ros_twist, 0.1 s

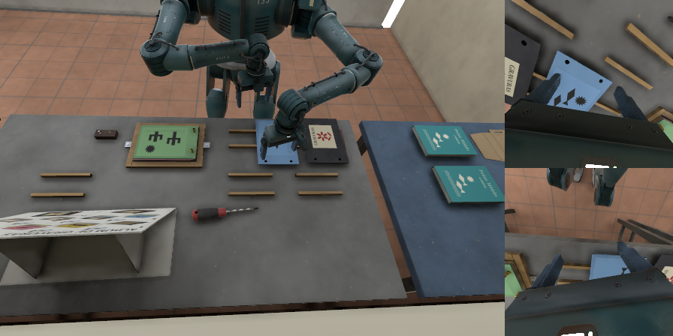R 309 67 942, 2 1 -100, -44 90 0, 100. L 523 173 942, -2 0 -100, 45 -89 0, 100. Base. Camera 991 91 1583, -52 0 -85, -11 99 7

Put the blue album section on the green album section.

right_twist: {linear: {x: 0.000, y: 0.000, z: 0.000}, angular: {x: 0.00, y: 0.00, z: 0.00}}
right_gripper: {position: 0.100}
left_twist: {linear: {x: 0.000, y: 0.000, z: 0.000}, angular: {x: 0.00, y: 0.00, z: 0.00}}
left_gripper: {position: 0.100}
cmd_vel: {linear: {x: -0.032, y: 0.163}, angular: {z: -0.29}}
